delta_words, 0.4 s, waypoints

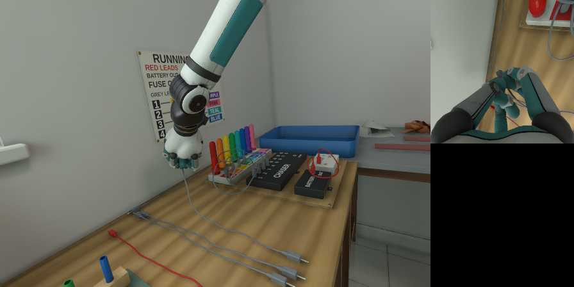R -129 199 578, -30 81 51, 4 54 -84, 23, tips 0 30 94, 11 -2 143, 10 -6 121, 6 -15 111, -11 -1 142. Base. Camera 319, -3 24 97, 99 13 0

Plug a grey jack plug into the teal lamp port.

R right 69 up 43 away 16 tipnear 14 cw 32 tipleft 7 open 1t500497506i487501492m496497495r506497489l512501492 B500500500
